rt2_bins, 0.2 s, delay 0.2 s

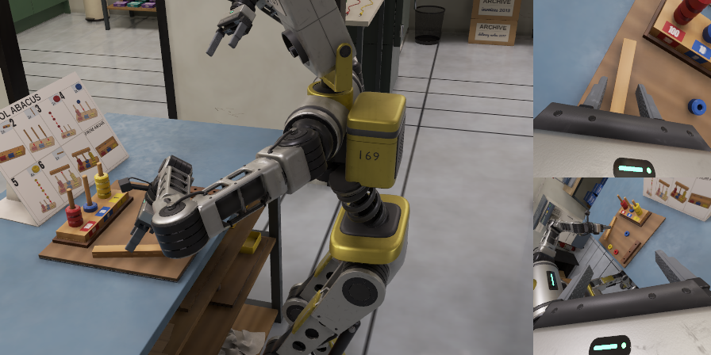R 408 -278 357, 20 79 -58, 77 -49 -40, 110. L 444 251 58, 53 16 -83, 28 -96 0, 51. Base. Camera -242 1321 885, 28 -83 -48, -95 -30 -3

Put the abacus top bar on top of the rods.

0 128 128 128 128 128 128 0 128 128 120 128 128 130 137 128 128 128
